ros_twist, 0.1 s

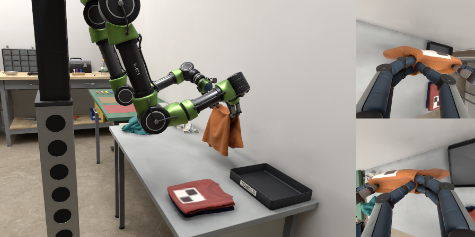R 618 -128 1080, 44 36 -82, -1 -91 -41, 0, tips 0 -8 143, 12 7 145, -12 8 145. L 618 14 1081, 44 -37 -82, -1 -91 41, 0, tips 0 8 143, 12 -8 145, -12 -8 145. Base. Camera -108 -1109 1372, 40 87 -27, 91 -41 5

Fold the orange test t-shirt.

right_twist: {linear: {x: 0.129, y: 0.065, z: -0.027}, angular: {x: 0.00, y: 0.00, z: 0.00}}
right_gripper: {position: 0.000}
right_thumb: {thumb_x: 0.000, thumb_y: 0.000, thumb_z: 0.000}
right_index: {index_x: 0.000, index_y: 0.000, index_z: 0.000}
right_middle: {middle_x: 0.000, middle_y: 0.000, middle_z: 0.000}
left_twist: {linear: {x: 0.125, y: 0.072, z: -0.025}, angular: {x: 0.00, y: 0.00, z: 0.00}}
left_gripper: {position: 0.000}
left_thumb: {thumb_x: 0.000, thumb_y: 0.000, thumb_z: 0.000}
left_index: {index_x: 0.000, index_y: 0.000, index_z: 0.000}
left_middle: {middle_x: 0.000, middle_y: 0.000, middle_z: 0.000}
cmd_vel: {linear: {x: 0.000, y: 0.000}, angular: {z: 0.00}}
